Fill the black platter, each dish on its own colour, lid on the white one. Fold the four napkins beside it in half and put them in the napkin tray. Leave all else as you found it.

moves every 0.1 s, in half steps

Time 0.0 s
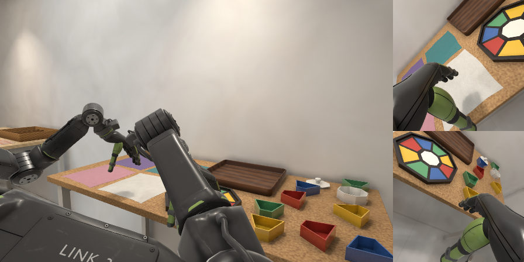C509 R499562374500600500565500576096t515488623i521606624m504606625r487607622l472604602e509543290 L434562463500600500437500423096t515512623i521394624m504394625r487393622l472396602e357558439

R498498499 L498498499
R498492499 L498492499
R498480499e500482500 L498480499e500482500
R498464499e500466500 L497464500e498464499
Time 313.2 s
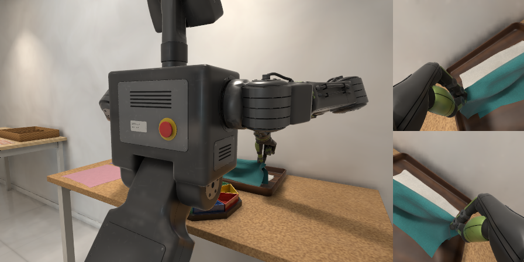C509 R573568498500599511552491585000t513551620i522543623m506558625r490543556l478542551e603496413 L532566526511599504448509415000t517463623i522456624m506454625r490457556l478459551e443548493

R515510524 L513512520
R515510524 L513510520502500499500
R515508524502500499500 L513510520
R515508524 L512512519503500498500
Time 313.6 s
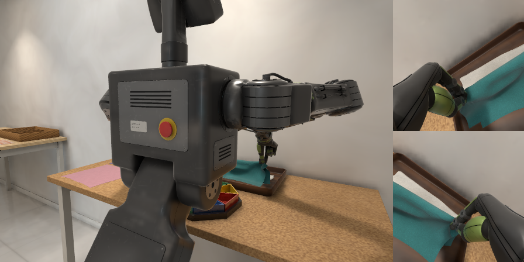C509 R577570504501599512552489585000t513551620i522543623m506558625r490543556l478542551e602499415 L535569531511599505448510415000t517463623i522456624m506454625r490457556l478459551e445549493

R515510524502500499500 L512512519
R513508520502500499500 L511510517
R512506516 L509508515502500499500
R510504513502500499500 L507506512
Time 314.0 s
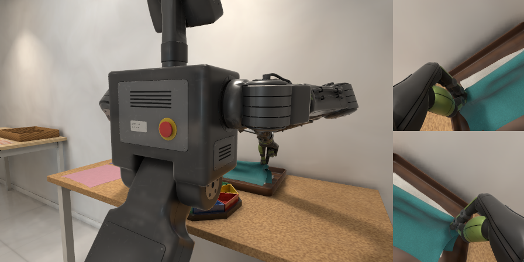C509 R580572508501599513552489585000t513551620i522543623m506558625r490543556l478542551e601500418 L537572535512599506448511416000t517463623i522456624m506454625r490457556l478459551e447549493

R506502510 L507504507
R502500503502500499500
R500498500
hold
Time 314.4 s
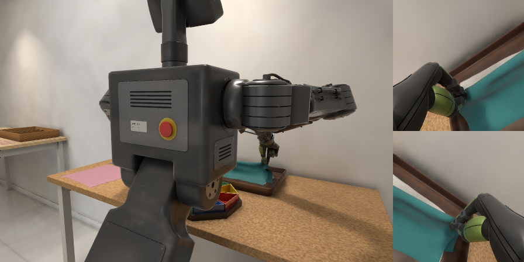C509 R581573510502599514552488585000t513551620i522543623m506558625r490543556l478542551e600501418 L538573537512599506448512416000t517463623i522456624m506454625r490457556l478459551e448549493

R499498498
hold
R500494500 L500494500
R502488503 L502488503
R503482505498500501500 L504482507498500501500
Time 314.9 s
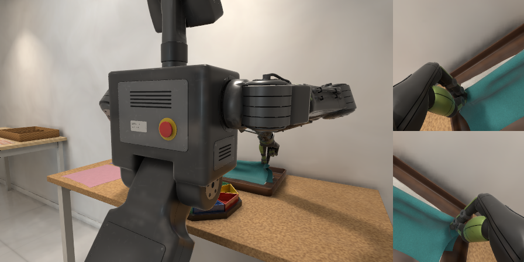C509 R582572511502599513552488584000t513551620i522543623m506558625r490543556l478542551e600501419 L539571537512599506448512416000t517463623i522456624m506454625r490457556l478459551e448548493

R504480507497500502500 L506478510497500502500
R508476509 L507474512497500502500e516476514
R508474509498500501500 L507472512
R506474510498500504500 L506472513498500501500
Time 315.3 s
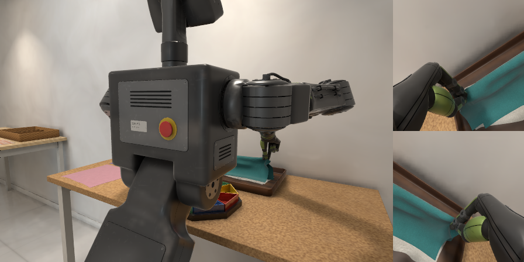C509 R583568513500599512552490585000t513551620i522543623m506558625r490543556l478542551e599498419 L540567540511599504448509415000t517463623i522456624m506454625r490457556l478459551e451544496

R506474510498500504500 L507474512497500502500
R507474512498500501500 L508472514
R507474512498500501500 L509474515498500501500
R507476512498500501500 L509474515
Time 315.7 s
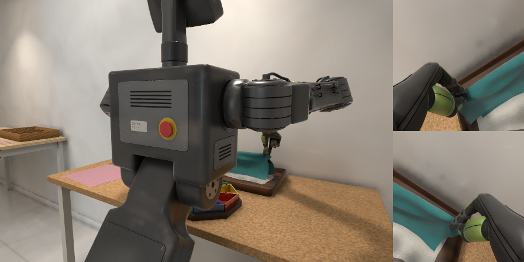C509 R585562516498600510553493585000t513551620i522543623m506558625r490543556l478542551e598496420 L542561544510600502447507415000t517463623i522456624m506454625r490457556l478459551e455540497

R508476514 L509476515
R508476514 L511476517
R508476514 L511476517
R508476514 L511476517
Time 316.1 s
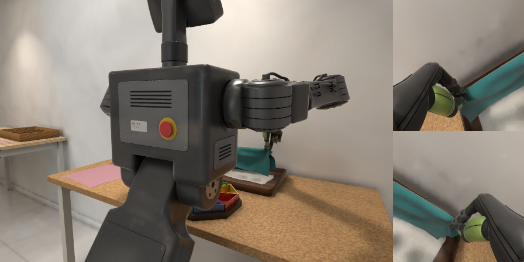C509 R587558519498600509552493585000t513551620i522543623m506558625r490543556l478542551e597494422 L545557548510600502447507415000t517463623i522456624m506454625r490457556l478459551e459536499

R508478514 L511478517
R509478515 L509488515
R509480515 L508504514
R508488514 L504516507
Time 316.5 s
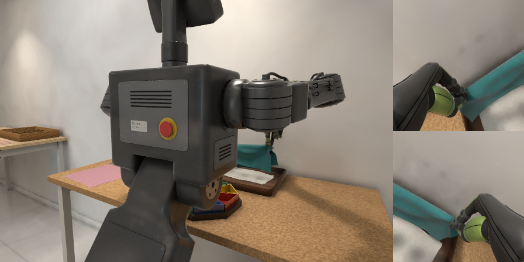C509 R589554523498600509552493585000t513551620i522543623m506558625r490543556l478542551e595493424 L547556551510600502447506415000t517463623i522456624m506454625r490457556l478459551e462533499

R506502510 L498522497
R502514503 L494526490
R497522495 L492524486
R492522486 L490522480
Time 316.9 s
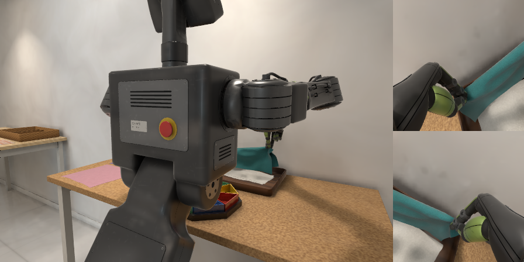C509 R589558524498600509552493585000t513551620i522543623m506558625r490543556l478542551e594495425 L546562549510599502447507415000t517463623i522456624m506454625r490457556l478459551e461537498

R491520482 L489520479
R490516480 L486518478
R487514480e504500495 L484514477
R486512478e504496495 L484510474
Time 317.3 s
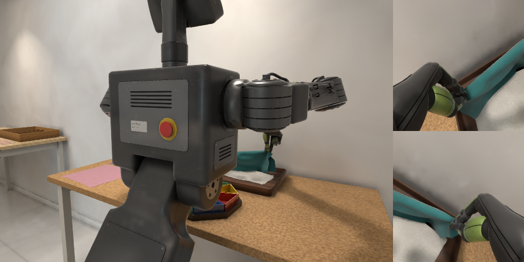C509 R587561520498600510552493585000t513551620i522543623m506558625r490543556l478542551e596495423 L543566545510599502447507415000t517463623i522456624m506454625r490457556l478459551e457541497

R485508476 L484508474
R487506475 L485506476
R487504480 L486504478
R489502483 L488502481
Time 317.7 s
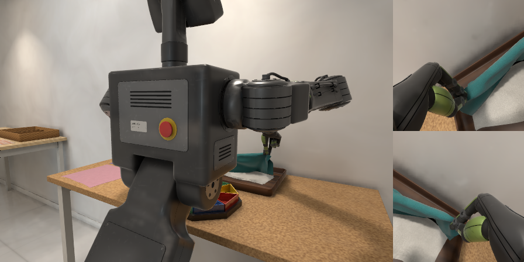C509 R584563516498600510552493585000t513551620i522543623m506558625r490543556l478542551e598495421 L540567540510599502447507415000t517463623i522456624m506454625r490457556l478459551e453544495

R493502485 L492502486
L495502491
hold
hold
hold
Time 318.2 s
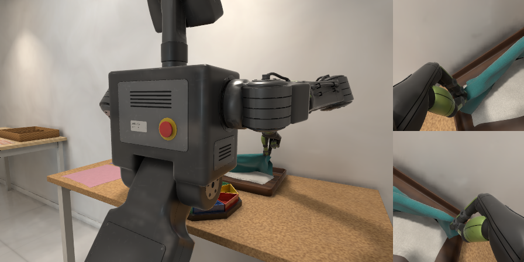C509 R584564514498600510553493585000t513551620i522543623m506558625r490543556l478542551e598495420 L539568539510600502447507415000t517463623i522456624m506454625r490457556l478459551e451545495

R496488498 L501486497
R498478497 L502476499
R498468497 L501464502
R497464495 L501460502
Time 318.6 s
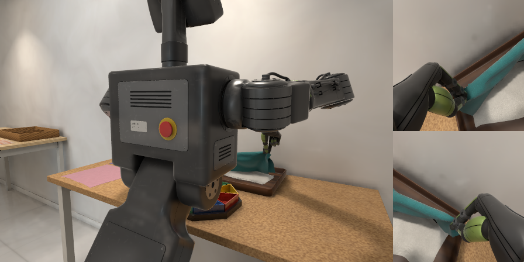C509 R584560514498600509552493585000t513551620i522543623m506558625r490543556l478542551e599493419 L540564539510600502447507415000t517463623i522456624m506454625r490457556l478459551e452543496

R495460491499500498500 L499454498e508474514
R492462484 L496452493
R487466475 L492454486
R484470470 L486458478
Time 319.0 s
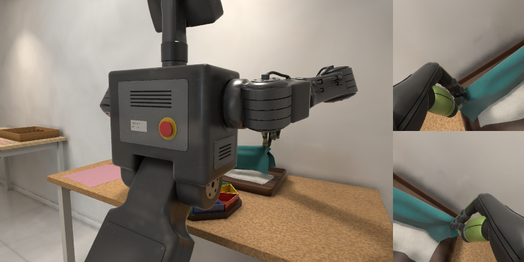C509 R582552511499600509552493585000t513551620i522543623m506558625r490543556l478542551e600488417 L539555538510599502447507415000t517463623i522456624m506454625r490457556l478459551e453539498

R480472468 L482462471
R480474468 L481464469
R484478470 L482470471
R484482474 L484474474
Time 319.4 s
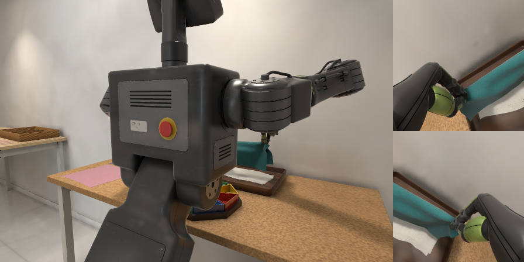C509 R578547505499600509552493585000t513551620i522543623m506558625r490543556l478542551e601485413 L535547532510599502448507415000t517463623i522456624m506454625r490457556l478459551e451538499

R487486480 L487480480
R491488485 L491484485
R495492491
L498496497
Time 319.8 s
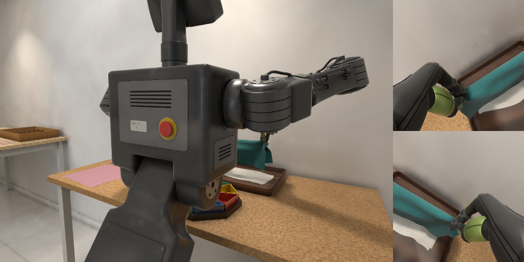C509 R576545502499600509552493585000t514551620i522543623m506558625r490543556l478542551e602483412 L533544529510599502447507415000t517463623i522456624m506454625r490457556l478459551e450537499

hold
hold
hold
B500502500
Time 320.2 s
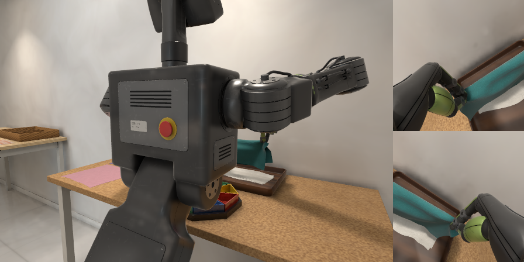C509 R576545502499600509552493585000t514551620i522543623m506558625r490543556l478542551e602483412 L533544529510599502447507415000t517463623i522456624m506454625r490457556l478459551e450537499

B500508500
B500517500
B500527500
B500536500
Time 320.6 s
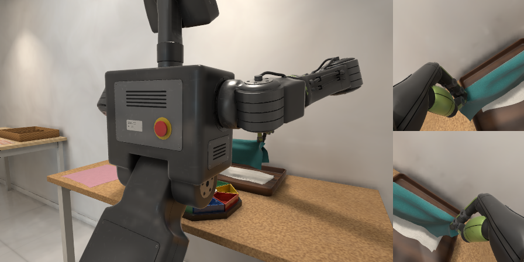C509 R572545505498600509552493585000t513551620i522543623m506558625r490543556l478542551e596483415 L529544532509600502447507415000t517463623i522456624m506454625r490457556l478459551e444537503

B501544500
B501550500
B501556500
B500560500
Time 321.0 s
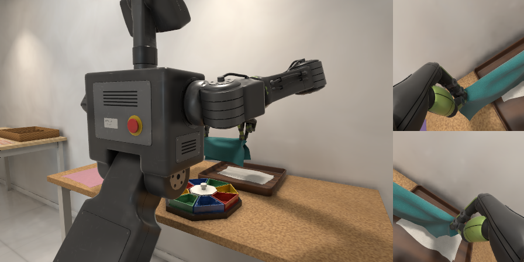C509 R553545517499600509552493585000t513551620i522543623m506558625r490543556l478542551e579483427 L510545544510600502447507415000t517463623i522456624m506454625r490457556l478459551e427537514

B500563500
B500564500
B501563500
B501561500
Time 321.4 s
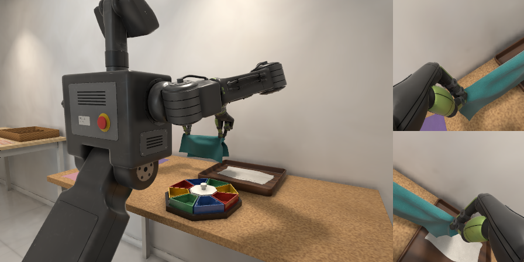C509 R530545531499600509552493585000t513551620i522543623m506558625r490543556l478542551e556483441 L487544559510599502447507415000t517463623i522456624m506454625r490457556l478459551e404537529

B501556500
B500550500
B500543499
B500536499
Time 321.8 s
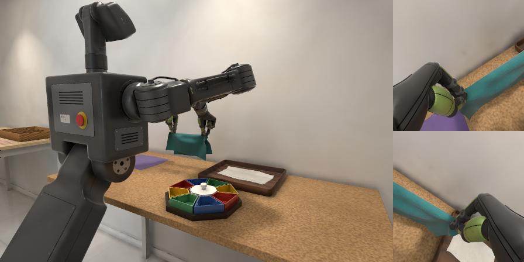C509 R511545544499600509552493585000t514551620i522543623m506558625r490543556l478542551e537483452 L468545571510599502447507415000t517463623i522456624m506454625r490457556l478459551e385537541

B501527500
B501517501
B500507500
hold
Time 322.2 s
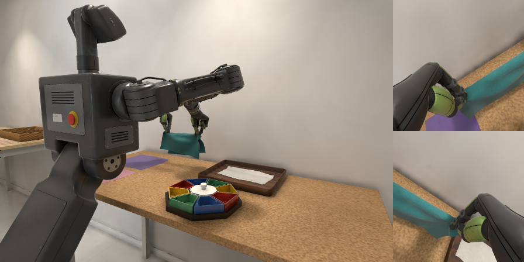C509 R504545548499600509552493585000t514551620i522543623m506558625r490543556l478542551e530483457 L461545576510599502447507415000t517463623i522456624m506454625r490457556l478459551e379537545

L503496493501500502500
hold
hold
hold
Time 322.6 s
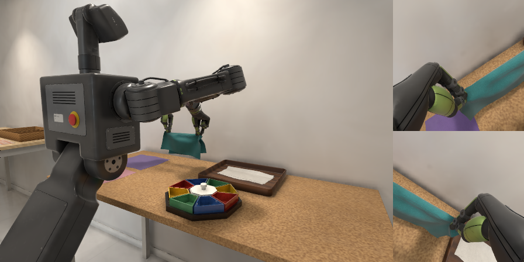C509 R505545547499600509553493585000t514551620i522543623m506558625r490543556l478542551e530483457 L462544574509600502447507415000t517463623i522456624m506454625r490457556l478459551e379537545

hold
hold
hold
hold
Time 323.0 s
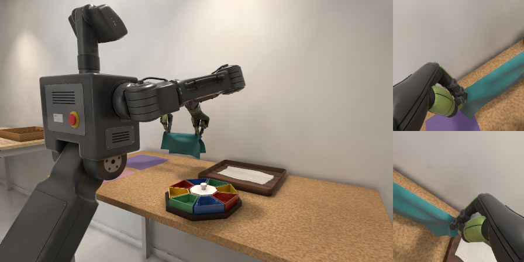C509 R505545548499600509553493585000t514551620i522543623m506558625r490543556l478542551e530483457 L462544575509600502447507415000t517463623i522456624m506454625r490457556l478459551e379537545

hold
hold
hold
hold
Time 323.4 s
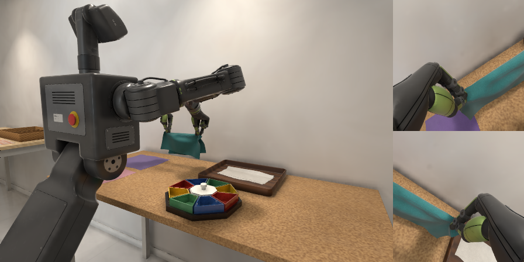C509 R505545547499600509553493585000t514551620i522543623m506558625r490543556l478542551e530483457 L462544575509600502447507415000t517463623i522456624m506454625r490457556l478459551e379537545

hold
hold
R499504498 L499504498
R497512499 L496512498
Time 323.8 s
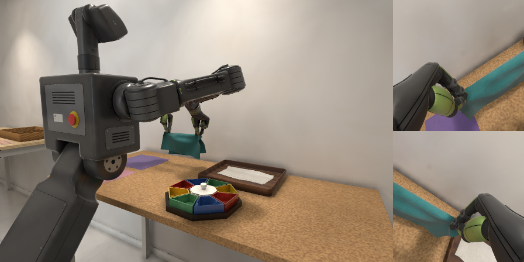C509 R505546547499600509553493585000t514551620i522543623m506558625r490543556l478542551e530483457 L462545575509600502447507415000t517463623i522456624m506454625r490457556l478459551e379537545

R496520498498500501500 L496520498498500501500
R496522498 L496524498
R497526499498500501500 L494528499498500501500
R497530499 L494530499498500501500
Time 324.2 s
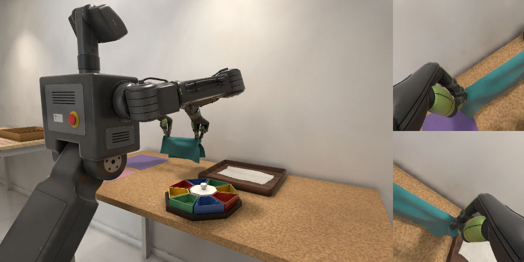C509 R504552547498600507553495585000t514551620i522543623m506558625r490543556l478542551e530486458 L461551575508600501447505415000t517463623i522456624m506454625r490457556l478459551e377540544

R496530498498500501500 L494530499498500501500
R496530498 L496530498498500501500
R497530499498500501500 L496530498
R499530498 L499530498498500501500
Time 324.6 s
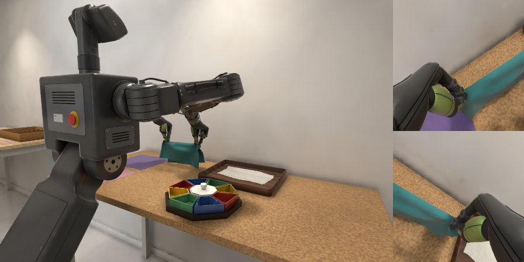C509 R504559548497600506553496585000t514551620i522543623m506558625r490543556l478542551e530490460 L460558575508600500447504415000t517463623i522456624m506454625r490457556l478459551e375543542

R499532498 L499532498
R499530498501500502500 L499530498
R499530498499500503500 L498530497
R499530498 L498530497
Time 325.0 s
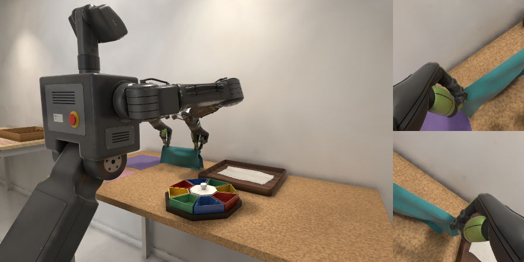C509 R504565547496600506553497585000t514551620i522543623m506558625r490543556l478542551e530494461 L460565575507600499447503415000t517463623i522456624m506454625r490457556l478459551e374546540

R497530499 L499530498498500501500
R499530498 L499530498
R499526498 L501526497
R501524497 L499524498
